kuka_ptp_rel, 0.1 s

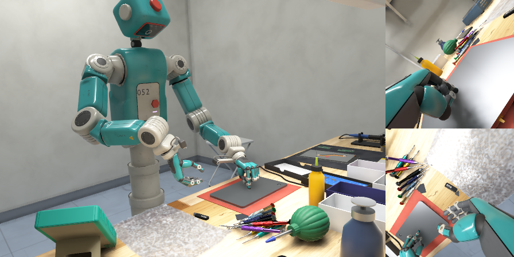R joints 39 29 -39 78 63 -68 127, 407 -76 97, 30 88 -36, -1 -37 -93, 14, tips 10 19 82, 14 43 83, 2 43 82, -8 44 80, -18 45 72. L joints 19 13 -21 69 26 -20 -3, 418 101 16, 34 -18 -93, -91 20 -37, 0, tips 14 -29 53, 11 -32 82, 4 -29 49, -7 -26 44, -15 -25 39. Torso joints 377. Camera 953 -549 343, -75 63 -17, 65 76 -7

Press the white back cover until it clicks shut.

R: PTP_REL {A1 -0.05, A2 0.05, A3 0.01, A4 0.14, A5 -0.01, A6 -0.01, A7 0.06}
R: GRIP(13.8)
L: PTP_REL {A1 -1.08, A2 0.43, A3 1.38, A4 3.91, A5 -1.04, A6 -1.87, A7 0.72}
